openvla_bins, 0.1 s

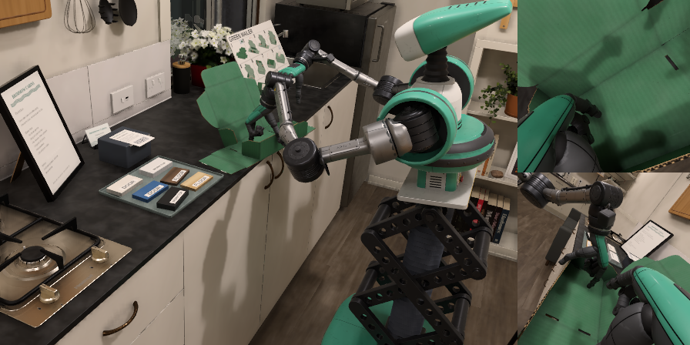R 105 -262 1847, -20 97 11, -58 -3 -82, 72, tips 22 -13 123, 15 104 124, 6 44 77, -10 40 69, -21 39 62. L 20 -105 1726, 22 92 32, 85 -2 -53, 67, tips 16 9 122, 15 -102 124, 6 -44 74, -10 -40 66, -21 -39 60. Base. Camera 1631, 6 -89 -46

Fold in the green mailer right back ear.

128 128 129 128 130 128 188 128 128 128 128 128 128 128 128 128 128 128 128 128 128 128 128 128 128 128 128 128 139 128 128 128 128 128 128 128 128 128 128 128 128 128 128 128 128 128 128
